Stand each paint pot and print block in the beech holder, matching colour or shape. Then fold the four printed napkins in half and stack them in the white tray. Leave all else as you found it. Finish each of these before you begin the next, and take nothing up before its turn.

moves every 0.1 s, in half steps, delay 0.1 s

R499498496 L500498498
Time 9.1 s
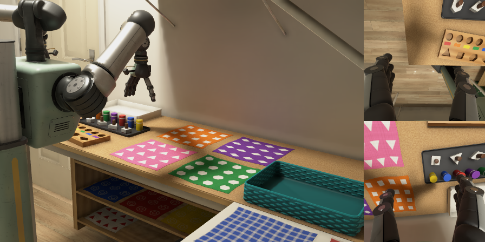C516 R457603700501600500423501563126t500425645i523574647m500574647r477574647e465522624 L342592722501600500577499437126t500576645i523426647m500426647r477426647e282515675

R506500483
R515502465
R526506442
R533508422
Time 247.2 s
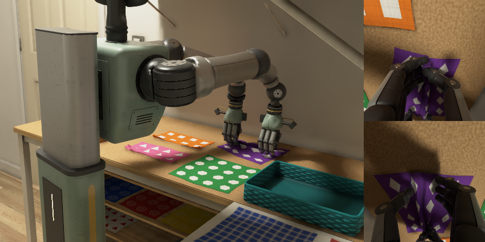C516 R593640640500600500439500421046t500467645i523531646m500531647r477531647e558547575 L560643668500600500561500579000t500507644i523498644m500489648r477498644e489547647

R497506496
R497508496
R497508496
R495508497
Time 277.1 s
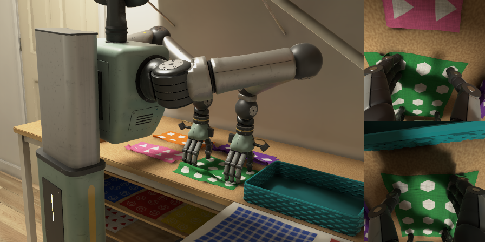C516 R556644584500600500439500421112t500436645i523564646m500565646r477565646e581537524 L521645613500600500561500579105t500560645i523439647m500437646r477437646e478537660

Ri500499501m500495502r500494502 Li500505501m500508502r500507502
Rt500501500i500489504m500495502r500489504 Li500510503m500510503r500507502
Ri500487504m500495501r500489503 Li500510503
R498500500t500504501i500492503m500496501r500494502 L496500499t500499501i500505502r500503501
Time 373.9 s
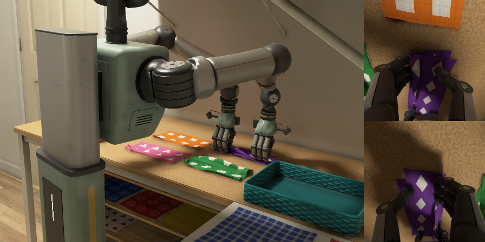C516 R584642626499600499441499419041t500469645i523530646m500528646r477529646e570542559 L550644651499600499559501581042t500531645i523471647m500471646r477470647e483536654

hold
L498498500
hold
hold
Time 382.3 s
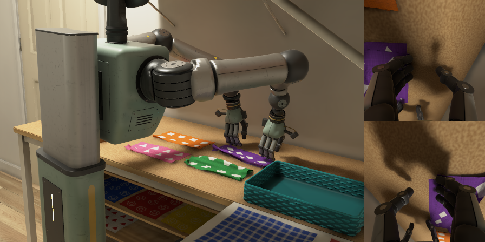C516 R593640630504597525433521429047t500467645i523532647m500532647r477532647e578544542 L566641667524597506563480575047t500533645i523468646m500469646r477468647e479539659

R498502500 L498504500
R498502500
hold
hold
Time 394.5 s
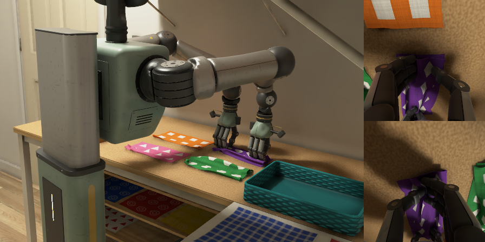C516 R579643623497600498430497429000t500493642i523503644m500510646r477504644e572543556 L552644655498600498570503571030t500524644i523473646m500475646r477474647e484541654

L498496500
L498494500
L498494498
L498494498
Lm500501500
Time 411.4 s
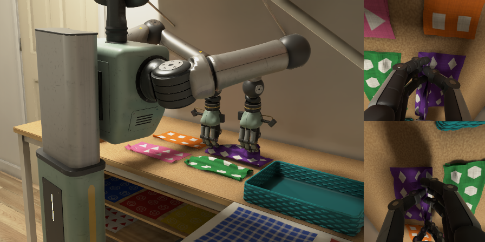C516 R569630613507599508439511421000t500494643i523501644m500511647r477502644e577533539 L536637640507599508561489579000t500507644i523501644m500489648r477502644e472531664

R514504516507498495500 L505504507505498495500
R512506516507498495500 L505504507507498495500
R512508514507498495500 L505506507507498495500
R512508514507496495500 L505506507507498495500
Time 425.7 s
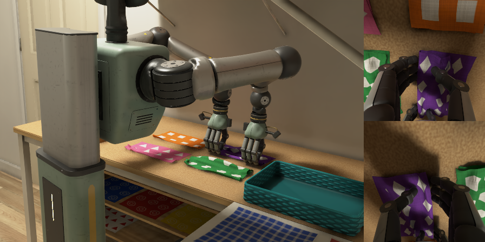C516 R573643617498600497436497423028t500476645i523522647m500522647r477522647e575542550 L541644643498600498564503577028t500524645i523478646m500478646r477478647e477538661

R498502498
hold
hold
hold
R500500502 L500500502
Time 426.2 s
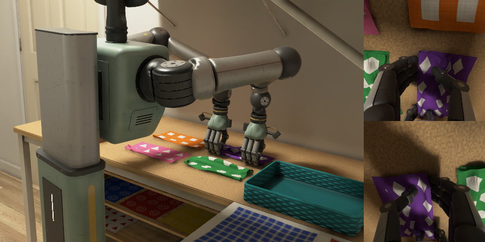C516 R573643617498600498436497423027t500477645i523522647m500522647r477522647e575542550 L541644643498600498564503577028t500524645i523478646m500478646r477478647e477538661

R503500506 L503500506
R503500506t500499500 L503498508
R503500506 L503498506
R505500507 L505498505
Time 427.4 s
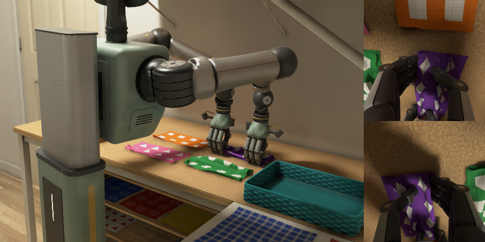C516 R576643620498600498436497423027t500477645i523522647m500522647r477522647e573543554 L544644647498600498564503577027t500523645i523478646m500478646r477478647e479539659

R498500500t500496501
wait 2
R500500502t500499501i500498500m500497500r500497500 L500500502t500499500i500501500m500501500r500502500
R503500504t500504501i500494500m500494500r500494500 L503500504t500495500i500504500m500505500r500505500
R503500504t500505500 L503500506
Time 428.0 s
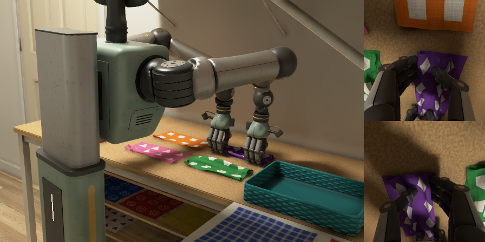C516 R576643621498600498436497423026t500477645i523521647m500521647r477521647e573543554 L544644647498600498564503577026t500523645i523479646m500479646r477479647e479539659

R503502504t500505500i500494500m500494500r500494500 L503500506t500495500i500504500m500505500r500505500
R503502504t500501500i500499500m500499500r500498500 L503500504t500496500i500504500m500504500r500504500
R501502504t500505499i500497499m500496499r500496499 L501500504i500504500m500503500
R500502502t500510497i500494498m500494498r500493498 Lt500496499i500501500r500503499
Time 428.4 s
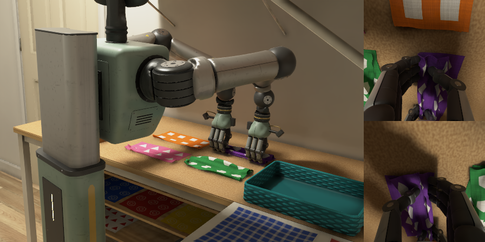C516 R577643622498600498436497423016t500482645i523516647m500515647r477516647e573543555 L545644648498600498564503577015t500517645i523483646m500484646r477484647e479540659

Rt500512495i500492497m500493497r500492497 Lt500492497i500504499m500504499r500505498
Rt500510496m500494498 Lt500488495i500505498m500506498r500507498
Rt500506498i500496499 Lt500491496
R498498498t500502500i500499500m500497499r500498500 Lt500496498i500503499
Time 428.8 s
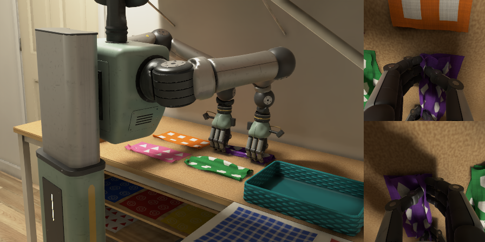C516 R577644622498600497436497423001t500492641i523509644m500510645r477510645e572543555 L546644649498600497564503577002t500508642i523488645m500489645r477490645e480540659

Rt500498501i500501501m500499500r500500501 Lt500500501i500500501m500501500r500501500
Rt500497502 Lt500502502i500499501m500500501r500499501
Rt500496502i500502501m500500501r500501501 Lt500503502i500498501m500499501r500498501
Lt500503502
Rt500497501
Rt500498501i500501501 Lt500502501
Rt500498501 Lt500502501
Rt500498501i500501501m500501500
Lt500502501
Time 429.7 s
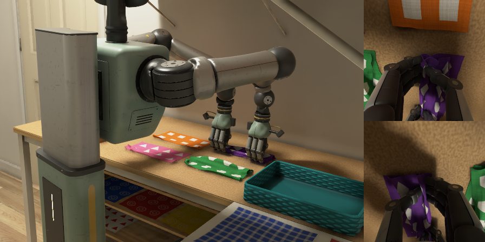C516 R577643622498600497436497423006t500488644i523510646m500511646r477510646e573543555 L546644649498600498564503577005t500511644i523487646m500489646r477490646e479540659

Lr500499501
Rr500501500
Rt500498501
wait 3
Rt500501500i500499500m500498500r500498500 L500500500t500498499i500501500m500501500r500502499
R500500500t500505498i500497499m500496499r500496499 Lt500494497i500503499m500503499r500504498
R500500502t500510496i500495498m500494498r500494498 L500500502t500490495i500506498m500506498r500506497
Rt500510496i500495498m500494498r500494498 Lt500491496r500505498
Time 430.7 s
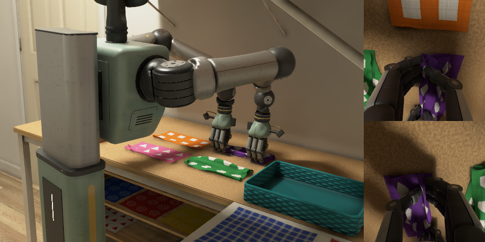C516 R578643622498600497436497423002t500490643i523509646m500509646r477509646e572543555 L546644649498600498564503577001t500509643i523489645m500490646r477491645e480540659

hold
Ri500497499r500496499 Li500502500
Lr500502500
Rt500507497i500498500m500493498 Lm500506498
Lt500494498
Rt500507497r500497499 Li500501500
Lr500502500
Rt500508497 Lt500493497i500502500m500507498
Lr500502499
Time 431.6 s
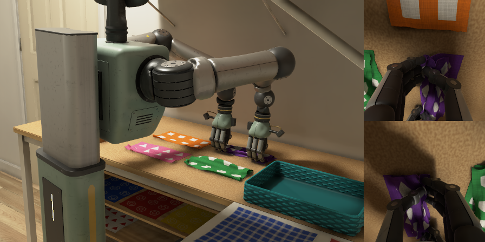C516 R578643623498600497436497423000t500492643i523505645m500510647r477505645e572543556 L546644649498600498564503577000t500506642i523493645m500489646r477495645e480540659

Ri500498499m500492497 Lm500508498r500502499
Rr500497499 Lt500493497r500502499
hold
R498498500 L498496500
R500492500 L498490500t500493497m500509497r500502500
R500482500502500498500r500497499 L498484500
R500474500m500491497e498480498 L498476500502500498500t500493497i500501500
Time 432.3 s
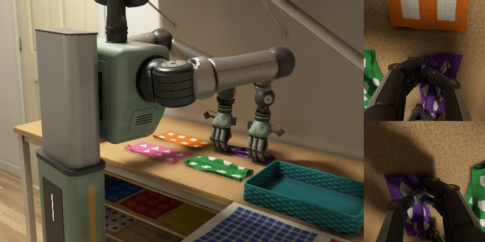C516 R578642623498600498436497423000t500493643i523503644m500510647r477504645e572543556 L546643649498600497564503577000t500505642i523495645m500488647r477497645e480539659

R498470500502500498500i500499500 L498470500504500497500
R498470502502500498500 L498468502i500502499r500502499
R500470502504500497500t500508496 L500470502502500498500
R502470502504500497500 L502472502504500497500t500492497m500510497
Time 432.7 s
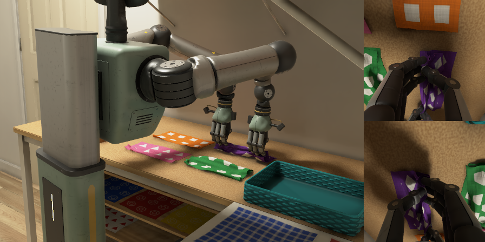C516 R578636623500600499436499423000t500493643i523503644m500510647r477503644e572539554 L546637650499600499564501577000t500505643i523496644m500488647r477498644e478536659

R502470502504500497500 L500472502504500497500
R501470504 L501470504504500497500
R501470504504500497500 L501470506504500497500t500492496m500511496r500501500
R501470504503500495500 L501472504504500497500i500501500
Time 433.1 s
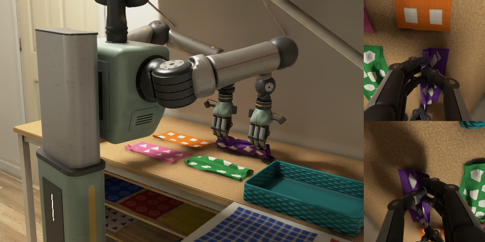C516 R579630624501600502436502423000t500493643i523502644m500510647r477503644e573535552 L547631651501600502564497577000t500504643i523496644m500488648r477498644e477532659

R503470504 L503472504503500495500
R503472504504500497500 L503470504r500501500
R501472504504500497500 L501470504504500497500
R500470502503500495500 L500470502504500497500m500512496
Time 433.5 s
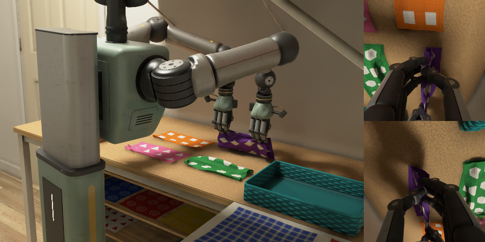C516 R580624625504600505436506423000t500493643i523502644m500510647r477503644e573532551 L548625652504600504564494577000t500504643i523497644m500488648r477499644e476528659

R500468502503500495500 L500470500504500497500
R498470500504500497500 L498472500503500495500e495480495
R498470498506500497500 L498470500505500495500
R498470498505500495500e498480488 L496470501505500495500
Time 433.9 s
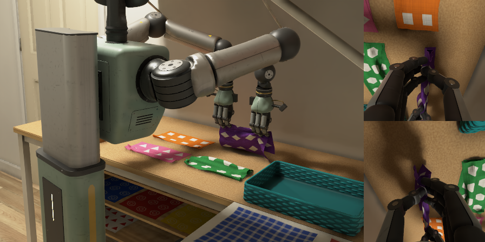C516 R580618626506600507437509423000t500493643i523502644m500510647r477503644e572529549 L549619652507600507564490577000t500504643i523497644m500488648r477499644e474524659

R498470498503500495500e491470495 L496470499
R498470500503500495500e491470495 L496470499504500497500
R498470500504500497500e495478493 L498472498505500495500
R498472498504500497500 L498474498505500495500
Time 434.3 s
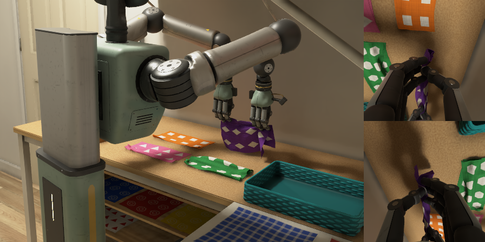C516 R580612626509599511437514424000t500493643i523502644m500510647r477503644e572523546 L548612652509599511563486576000t500504643i523497644m500488648r477499644e472519658

R498476498504500497500 L498478498
R498484498504500497500 L498482500502500500500
R498490500 L498488500502500500500
R498494500
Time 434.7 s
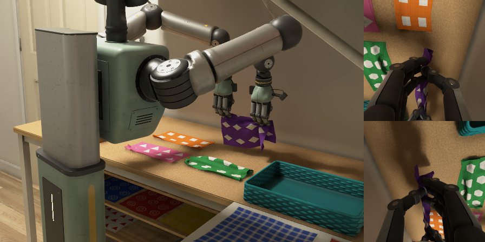C516 R580607625511599513437517424000t500493643i523502644m500510647r477503644e571520543 L548608652511599513563483576000t500504643i523497644m500488648r477499644e471516658

hold
hold
hold
hold
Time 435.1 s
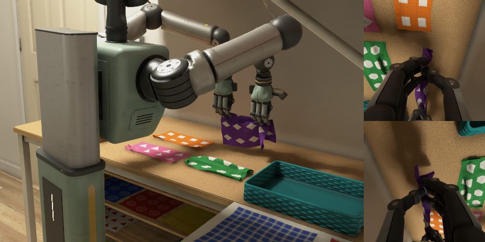C516 R580607626511599513437517424000t500493643i523502644m500510647r477503644e571520543 L548608652511599513563483576000t500504643i523497644m500488648r477499644e471516657

hold
hold
hold
L498498500500500498500
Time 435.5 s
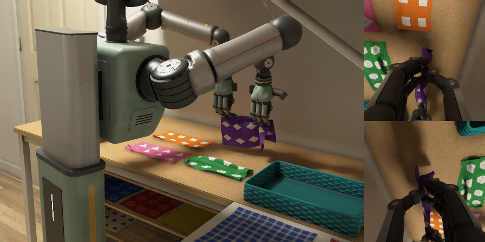C516 R580607626511599513437517424000t500493643i523502644m500510647r477503644e571520543 L548608652511599513563483576000t500504643i523497644m500488648r477499644e471516658

hold
hold
hold
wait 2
R497492505503502495500 L497492505504500497500
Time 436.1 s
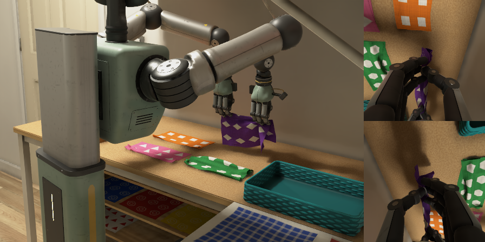C516 R580607625511599513437517424000t500493643i523502644m500510647r477503644e571520543 L549608652511598513563483576000t500504643i523497644m500488648r477499644e470516658

R497486510507504493500 L498486512507502495500
R496478515511504490500 L499480518511504490500
R497476519512504488500 L501476524512504488500
R495474521514504488500 L502474528514506486500
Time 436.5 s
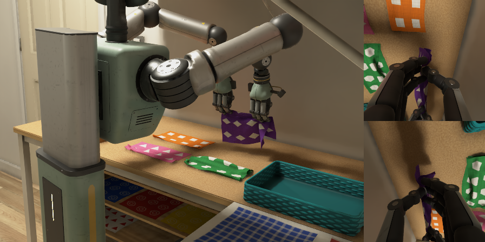C516 R580604628517597519437525427000t500493643i523502644m500510647r477503644e571519542 L549605655517597519563475573000t500504643i523497644m500488648r477499644e468514659

R497474521512504488500 L502476526514506488500
R497476519512504488500 L501476524512504488500
R497478519513504490500 L501478520511504490500
R498484512509504493500 L498484516509502493500
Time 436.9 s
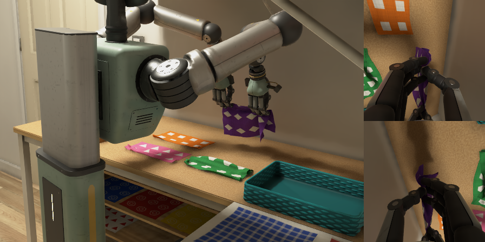C516 R580599633526593528437538432000t500493643i523502644m500510647r477503644e571517542 L550600661526593527563462568000t500504643i523497644m500488648r477499644e464511660

R499490508505502493500 L499490510505502493500
R499494504 L501494504
hold
hold
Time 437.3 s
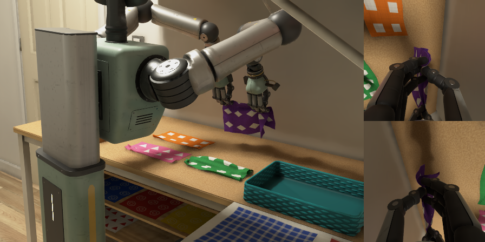C516 R580597635529591530438542434000t500493643i523502644m500510647r477503644e570516542 L550598664529591530563458566000t500504643i523497644m500488648r477499644e461510662

L498498498
hold
hold
hold
hold
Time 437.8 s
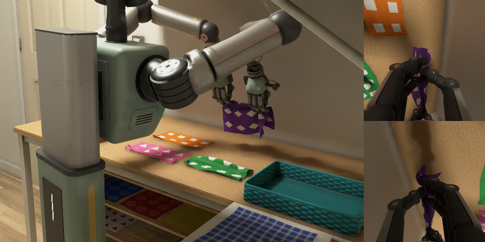C516 R580597635529591530438542434000t500493643i523502644m500510647r477503644e570516542 L550598664529591530563458566000t500504643i523497644m500488648r477499644e461510662

B500503501
B500510503
B500519506
B500528509
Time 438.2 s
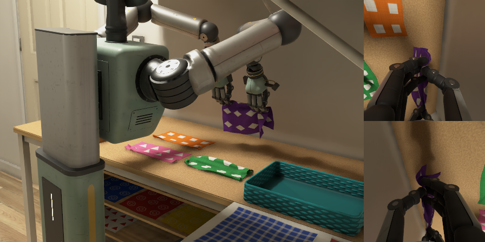C516 R579597636529591531438542434000t500493643i523502644m500510647r477503644e569516544 L549598665529591530562458566000t500504643i523497644m500488648r477499644e460510663

B500536512
B500543514
B499550516
B499556518
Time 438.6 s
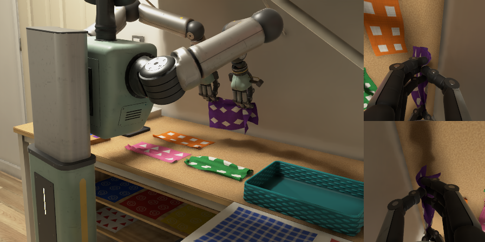C516 R565597652528591531440542432000t500493643i523502644m500510647r477503644e559516559 L534598680528591531560458568000t500504643i523497644m500488648r477499644e445510674

B499560519
B499564521
B499567522
B499569523
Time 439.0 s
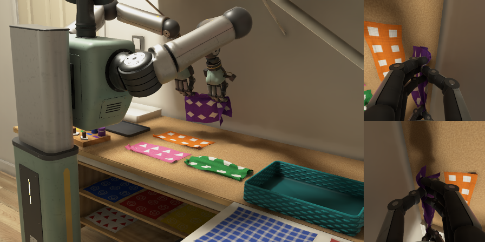C516 R541597678526591533444542428000t500493643i523502644m500510647r477503644e540516584 L508598703526591533556458571000t500504643i523497644m500488648r477499644e420510693

Rr500499500 B498569522
B498568522
B499567522
B499563521
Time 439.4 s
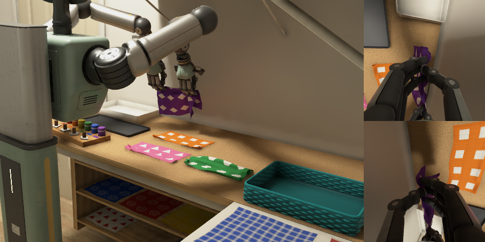C516 R510597706524591535449542425000t500493643i523502644m500510647r477502644e515516612 L475598729524591534551458575000t500504643i523497644m500488648r477499644e388510712

B499559519
B499553517
B500548516
B500541514
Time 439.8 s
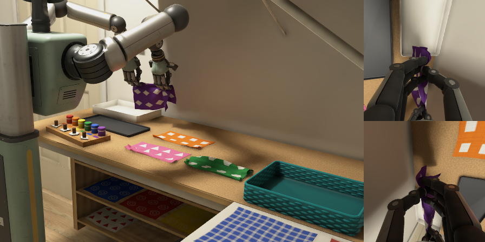C516 R481597729522591536454542422000t500493643i523502644m500510647r477502644e493516635 L445598750522591536546458578000t500504643i523497644m500488648r477499644e360510728

B500534511
B500526508
B500516505
L503498495502500502500 B500507503
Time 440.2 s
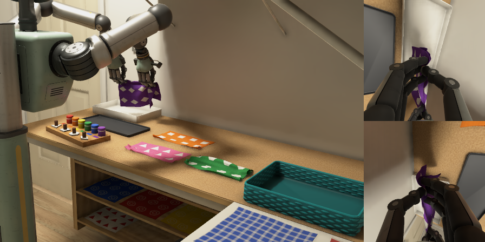C516 R464597741521591537457542420000t500493643i523502644m500511647r477502644e479516648 L427598761521591536543458580000t500504643i523497644m500488648r477499644e343510736

hold
hold
hold
hold
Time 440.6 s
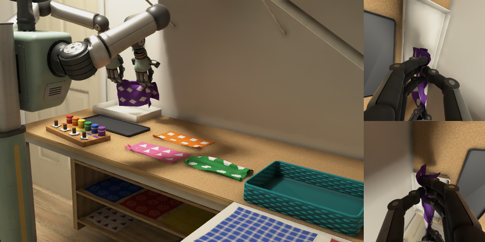C516 R463597742520591537457542420000t500493643i523502644m500511647r477502644e477516650 L426598762520591537543458579000t500504643i523497644m500488648r477499644e341510736

hold
hold
hold
hold
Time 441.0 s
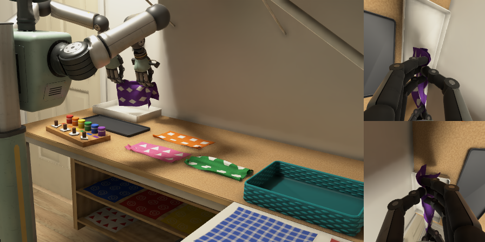C516 R462597742520591537457542420000t500493643i523502644m500511647r477502644e477516650 L426598762520591537543458580000t500504643i523497644m500488648r477499644e341510736

R497498508 L497498510
R493498521500502500500 L496498525500502500500
R489500534500504500500 L492500540500504500500
R488500542500506500500 L491500548498506500500
